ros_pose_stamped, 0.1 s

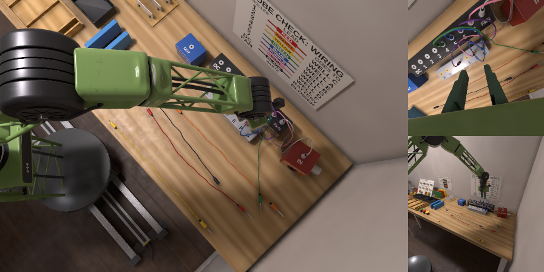R 977 -16 213, 9 2 -100, 29 -96 0, 34. Camera 826 -223 1188, -1 17 -99, 99 -14 -3
pose: {position: {x: 0.9765, y: -0.0157, z: 0.2134}, orientation: {x: -0.988, y: -0.148, z: -0.045, w: 0.005}}
gripper: {position: 0.0340}

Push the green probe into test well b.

pose: {position: {x: 0.9816, y: -0.0693, z: 0.2123}, orientation: {x: -0.961, y: -0.268, z: 0.065, w: -0.021}}
